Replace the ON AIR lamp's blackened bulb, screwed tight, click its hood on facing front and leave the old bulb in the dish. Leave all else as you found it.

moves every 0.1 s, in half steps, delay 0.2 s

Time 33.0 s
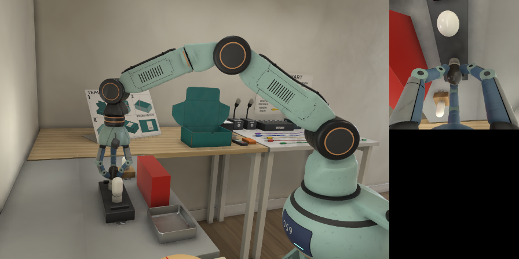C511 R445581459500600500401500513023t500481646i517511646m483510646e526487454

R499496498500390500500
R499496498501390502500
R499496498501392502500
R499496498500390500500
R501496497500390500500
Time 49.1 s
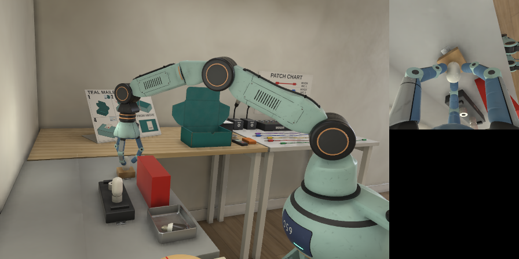C511 R444587507500600500577500436030t500477645i520512645m481511645e522500477

R500500500t500505500i496498500m504498500
Rt500506500i495497500m505497500
Rt500501499i495497500m501500499
Rt500505498i496498498m505497497
Rt500512494i487493493m515491492
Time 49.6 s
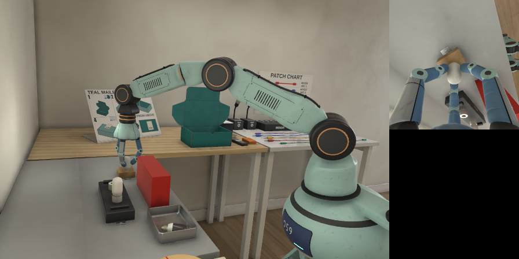C511 R444587507500600500577500436026t500480647i519511647m482511647e522500477

R500500500t500516493i483490490m519488490
R500490500
R500478500
R499460498
R500446489500496500500
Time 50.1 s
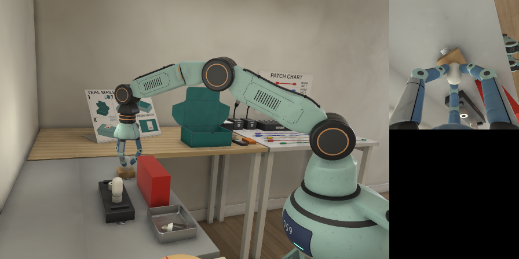C511 R444587507500600500577500436023t500481647i517510646m483510646e522500477

R502442465500492500500
R502450439502486499500
R503468418502480499500
R502484405500478500500
R500494399500476500500
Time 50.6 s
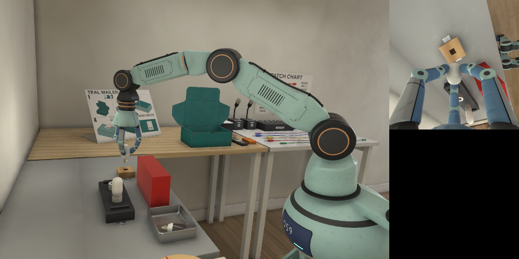C511 R444574500500600501581500441023t500481647i517510646m483510647e525492472

R502498399500476500500
R501500403500478500500
R502500409499478498500
R501504425497482499500
R502510444497488499500
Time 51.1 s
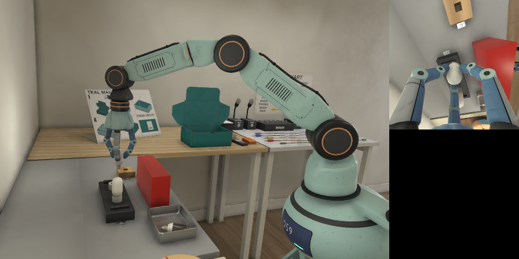C511 R444572473500600501592501460023t500481647i517510646m483510647e527485459

R502516465497494499500
R501520480498496501500
R500514494
hold
hold
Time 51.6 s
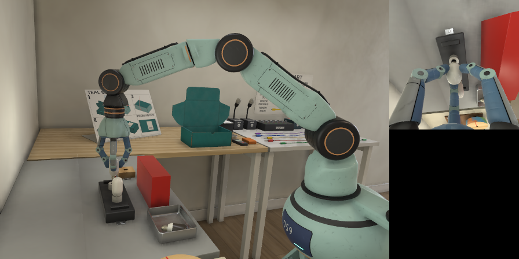C511 R444575459500600500595500470023t500481647i517510646m483510647e527485454

hold
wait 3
R500506500
R500512500
R500516500
R500516500
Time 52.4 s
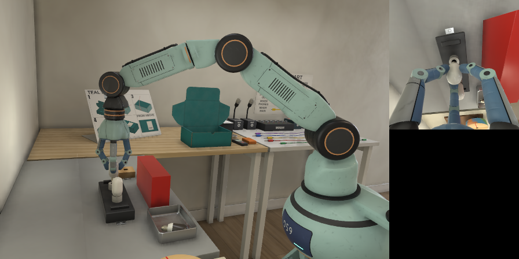C511 R444576459500600500596500470023t500481647i517510646m483510647e527485454

R500514500
R500512500
hold
R502504499t500515493i482490490m518488490
Rt500517491i480489488m520487488
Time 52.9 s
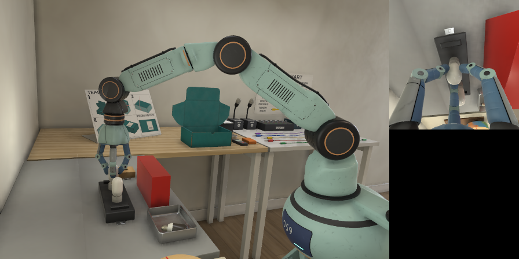C511 R444580459500600500596500471023t500481647i517510646m483510646e526487454

Rt500519490i478488486m522485486
R500504500500508500500t500520490i477487486m524485485
R500504500499546498500
R500504500499588498500
R500506500500606500500
R501506497500612500500
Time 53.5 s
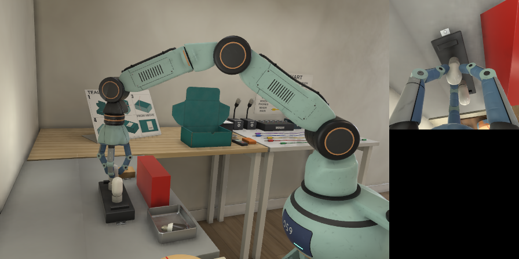C511 R444580459500600500586500449023t500481646i517509646m483510646e526487454

R499506498499612498500
R500506500499612498500
R500506500499612498500
R499506498499612498500
R499506498499612498500
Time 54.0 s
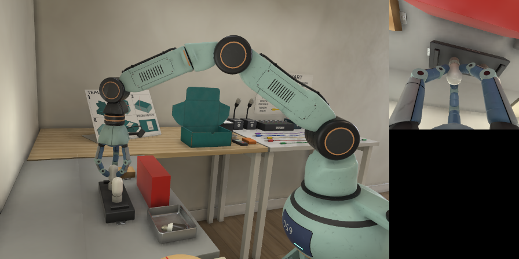C511 R444580459499600500501500400023t500481646i517509646m483510646e526487454

R500506500499612498500
R500506500500612500500
R500506500500612500500
R500506500497612499500
R500506500497610499500
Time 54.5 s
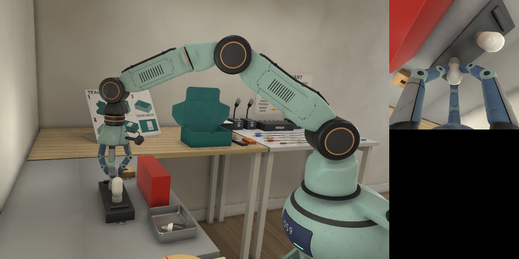C511 R444580459500600501414500449023t500481646i517509646m483510646e526487453

R500506500499612498500m523484485
R500506500500612500500
R500506500500612500500
R500506500499612498500
R500506500499612498500
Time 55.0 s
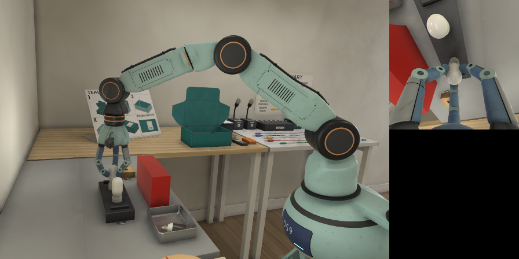C511 R444580459499600500413499548023t500481646i517509646m483510646e526487453

R500506500500612500500
R500506500500610500500
R500506500500612500500
R500506500500612500500
R500506500500610500500
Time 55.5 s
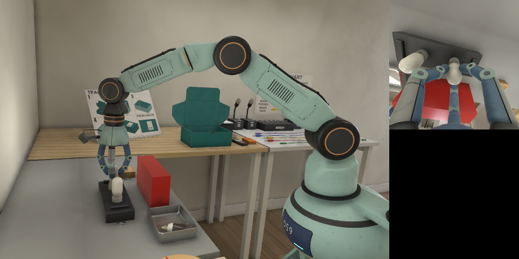C511 R444580459500600500498500600023t500481646i517509646m483510646e525487453

R500506500500612500500
R500506500499612498500
R500506500499612498500
R502506499500604500500
R502506499500566500500
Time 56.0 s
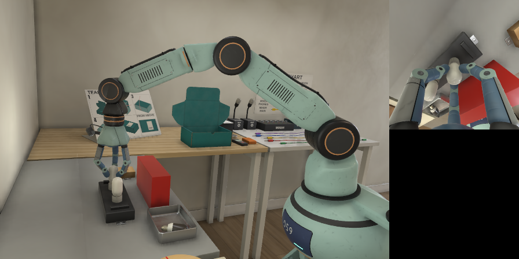C511 R444580459500600500585500553023t500481646i517509646m483510646e525487454

R500506500500526500500
hold
hold
R500500500
hold
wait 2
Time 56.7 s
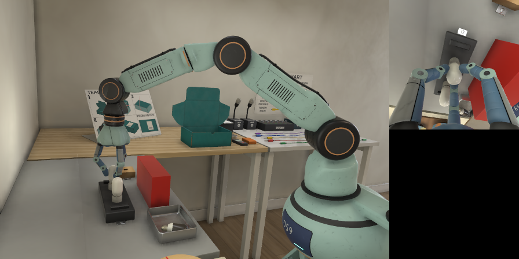C511 R444580459500600500599500515023t500481646i517509646m483510646e526487454

R500502500500502500500t500517492i480489489m520486489
R502504499500496500500t500507497i491495496m509494496
R502504499500456500500t500499500i501500500m499500500
R500504500500414500500t500497500i502501500m498502500
R500504500500394500500t500496500i504502500m496503500
R500504500502388499500t500494500i505503500m495503500
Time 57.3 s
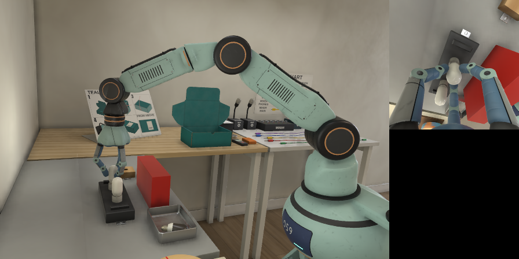C511 R444580459500600500593500536026t500479647i518510646m482510647e526487454

R500500500500390500500i505503500
R499498498500390500500t500497500i502502501m498501500
R500500500501390502500
R500500500501390502500
R500500500500388500500
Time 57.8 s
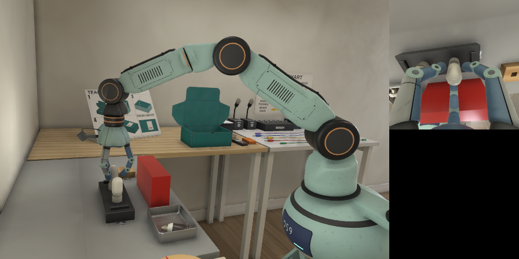C511 R444581459500600500516500599038t500473647i523513647m477513647e525487454

R500500500500390500500
R500500500500392500500
R500500500500392500500
R500500500500390500500
R500500500500390500500
